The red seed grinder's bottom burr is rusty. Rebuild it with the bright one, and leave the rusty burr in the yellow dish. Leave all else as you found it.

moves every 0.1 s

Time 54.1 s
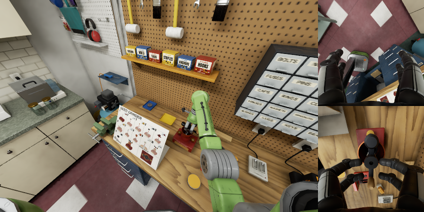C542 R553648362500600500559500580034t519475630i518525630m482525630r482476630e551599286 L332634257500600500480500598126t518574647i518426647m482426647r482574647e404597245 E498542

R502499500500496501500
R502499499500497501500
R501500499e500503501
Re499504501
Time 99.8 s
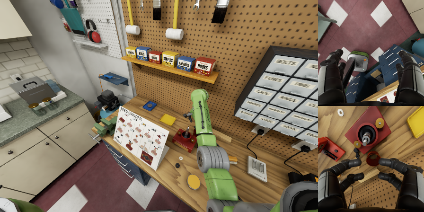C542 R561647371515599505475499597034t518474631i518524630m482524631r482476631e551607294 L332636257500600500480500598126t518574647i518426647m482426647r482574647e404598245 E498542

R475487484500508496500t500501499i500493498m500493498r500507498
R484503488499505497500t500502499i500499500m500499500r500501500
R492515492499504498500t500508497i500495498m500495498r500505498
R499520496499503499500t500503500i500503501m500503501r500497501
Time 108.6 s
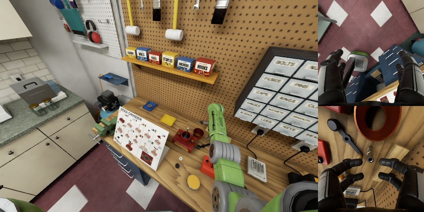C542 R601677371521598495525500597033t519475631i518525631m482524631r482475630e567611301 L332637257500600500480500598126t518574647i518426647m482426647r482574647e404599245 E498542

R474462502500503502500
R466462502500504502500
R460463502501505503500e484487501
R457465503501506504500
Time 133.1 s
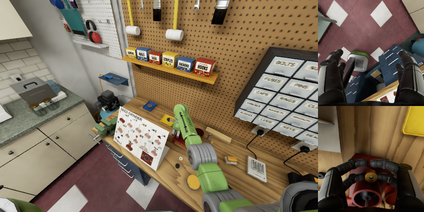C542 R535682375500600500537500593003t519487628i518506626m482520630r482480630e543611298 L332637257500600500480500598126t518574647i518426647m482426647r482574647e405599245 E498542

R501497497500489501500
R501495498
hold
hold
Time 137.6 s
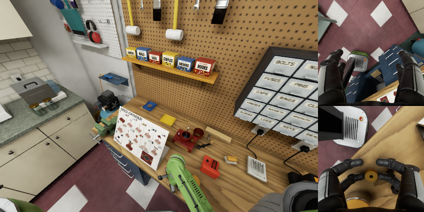C542 R520699300500600499472501596030t519475631i518521630m482524630r482476630e556632231 L332637257500600500480500598126t518574647i518426647m482426647r482574647e404598246 E498542

Rm500505501r500495501
Ri500502500m500502500r500499500
Rt500500499
hold
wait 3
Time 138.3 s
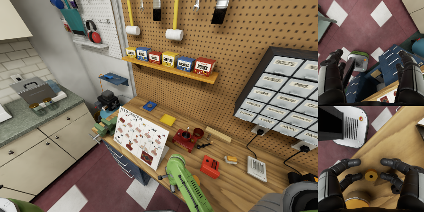C542 R520699300500600499472501596039t519472630i518528631m482528630r482472631e556632231 L332637257500600500480500598126t518574647i518426647m482426647r482574647e404598246 E498542

R501489500i500499500r500501500
R501478500t500503499i500496498m500496499r500504498
R502474503500499501500t500502500i500498500m500498500r500502500
R504476508500497501500i500498500r500502500
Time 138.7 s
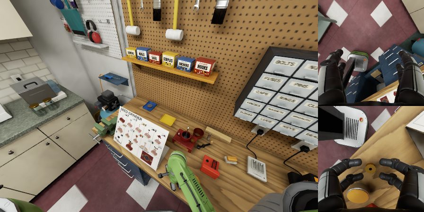C542 R521691301499600500471500596035t519474630i518525630m482526630r482474630e556630231 L332637257500600500480500598126t518574647i518426647m482426647r482574647e404598246 E498542

R508475520500491500500t500503500i500495499m500495499r500505499
R513474532500485499500t500499500i500499500m500499500r500501500
R517473540500478500500t500502499i500495499m500495499r500505499
R520474543500473500500t500500501i500502501m500501501r500498501
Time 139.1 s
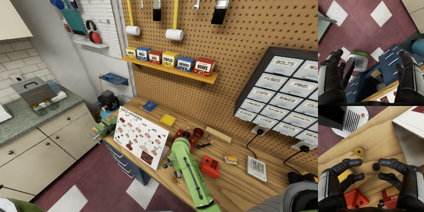C542 R526680314499600499448500586030t519475630i518522630m482523629r482478630e551628240 L332637257500600500480500598126t518574647i518426647m482426647r482574647e404598246 E498542

R522476542500469500500
R522477537500467500500
R521479533501466500500
R521480530501466499500
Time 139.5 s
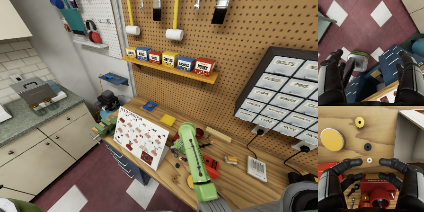C542 R534671330499600499415499552033t519475631i518524630m482525630r482475630e548626255 L332637257500600500480500598126t518574647i518426647m482426647r482574647e404598246 E498542

R521481527501466499500
R521481526501467500500e501491528
R522482524500467500500e503487525 Le500501500
R523483523500466500500
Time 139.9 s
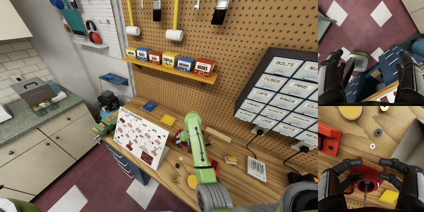C542 R543665341499600498400499506033t519475631i518524630m482525630r482475630e548624266 L332638257500600500480500598126t518574647i518426647m482426647r482574647e404599246 E498542

R525484522501466500500
R527485522501466500500
R530487521501467500500
R532492519501468499500
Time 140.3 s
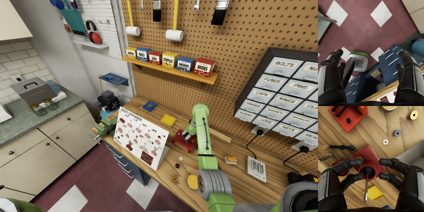C542 R554659350499600499409499458033t519475631i518524630m482525630r482475630e551621277 L332638257500600500480500598126t518574647i518426647m482426647r482574647e404600246 E498542

R531501514501471499500
R527512509501474500500
R520526504501476500500
R514536502501477500500
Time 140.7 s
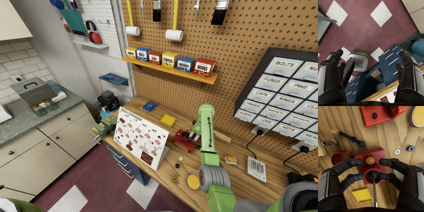C542 R564666354500600499431499428033t519475631i518524630m482525630r482475630e554625282 L332638257500600500480500598126t518574647i518426647m482426647r482574647e404600245 E498542

R508535500501483499500
R503526499501490500500
R501515498501495500500
R501507498
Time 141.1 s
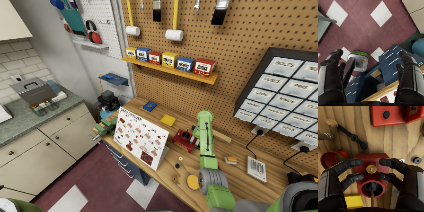C542 R565676354500600499442499419033t519475631i518524630m482525630r482475630e555632281 L332638257500600500480500598126t518574647i518426647m482426647r482574647e404600245 E498542

hold
hold
hold
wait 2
R500502498500506500500
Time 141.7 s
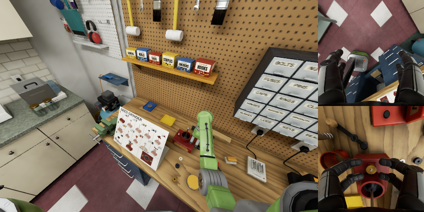C542 R565676354500600500442500419033t519475631i518524630m482525630r482475630e555633281 L332638257500600500480500598126t518574647i518426647m482426647r482574647e404600245 E498542

R499504498500511500500
R498506497500514500500
R498507497500516500500
R498508496500516500500
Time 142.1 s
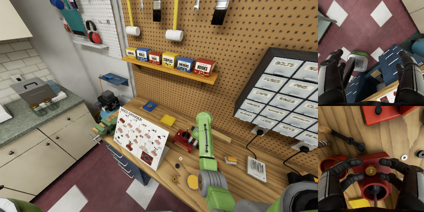C542 R564679354500600499427500431033t519475631i518524630m482525630r482475630e554633280 L332638257500600500480500598126t518574647i518426647m482426647r482574647e404600245 E498542

R498509497501515500500
R500511498501510500500
R500511499500505500500t500504499i500497500m500497500r500503500
R501507499t500506499i500495500m500495500r500505500
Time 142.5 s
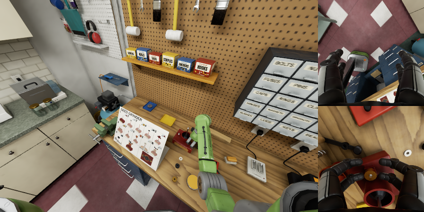C542 R564683353500600500418500443032t519476631i518524630m482524630r482476630e554634278 L332638257500600500480500598126t518574647i518426647m482426647r482574647e404600246 E498542

hold
Ri500495500m500495500r500499500
Ri500495500m500498500r500499500
Rt500501500m500501500
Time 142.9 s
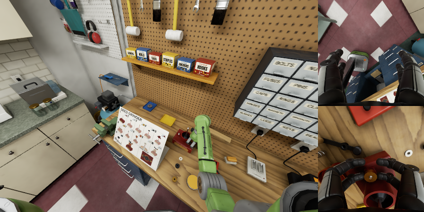C542 R563684353500600500418500443020t519481630i518518630m482520631r482477631e554635278 L332638257500600500480500598126t518574647i518426647m482426647r482574647e404600245 E498542

Rt500502501i500497500m500501500
Rt500503501
Rt500500499i500497499m500496499r500503499
Rt500505496i500489494m500487494r500513494
Rt500511492i500480487m500478487r500523488
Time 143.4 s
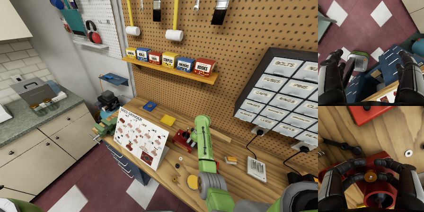C542 R564684353500600500418500443014t519483630i518514630m482520631r482477630e554635278 L332638257500600500480500598126t518574647i518426647m482426647r482574647e404600245 E498542

Rt500516490i500477483m500472481r500528482
Rt499510494i500485490m500474482r500527483
Rt499505498i500491495m500478486r500523487
Rt500501501i500496498m500483491r500517492
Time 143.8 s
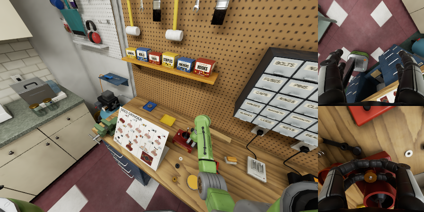C542 R564684353500600499418500443000t518491625i518503625m482518629r482479629e554635278 L332638257500600500480500598126t518574647i518426647m482426647r482574647e404599245 E498542

Rt500497502i500501500m500489495r500512495
R501499499501499500500t500493505i500512505m500497501r500507501
R502499500500493500500i500512506m500496501r500508501
R503500500500485500500t500497503r500510500
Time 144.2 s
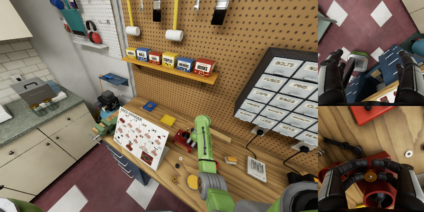C542 R564683353501600500420500440010t518486630i518511629m482519632r482479632e554635278 L332638257500600500480500598126t518574647i518426647m482426647r482574647e404600246 E498542

R503501501500481501500m500494499r500511498
R502501501500481501500m500492498r500512497
R502502500500481500500r500512496
R502502501500480500500m500490497r500513496
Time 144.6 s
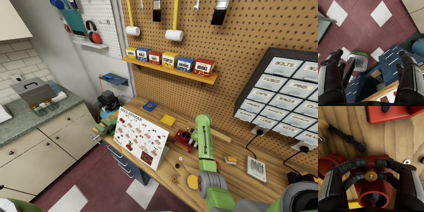C542 R565683354500600500439500421014t518485631i518515631m482520633r482480633e554635279 L332638257500600500480500598126t518574647i518426647m482426647r482574647e404600246 E498542

R502501501500480500500m500489496r500513495
R501502501499480500500r500514495
R501502501500480500500m500487495r500514494
R501502501500482500500t500496500i500504500m500490495r500511494
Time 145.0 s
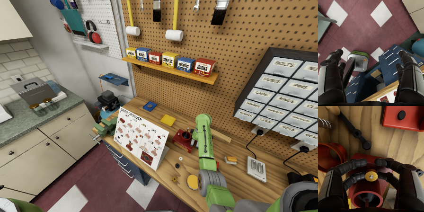C542 R565683356500600500463500407014t518485631i518515631m482520633r482481633e555635281 L332638257500600500480500598126t518574647i518426647m482426647r482574647e404600246 E498542

R501502500500488500500t500491500i500509500m500496495r500505494
R500501499t500491500i500509500m500498495r500503494
Rm500499495r500502495
Rr500502496
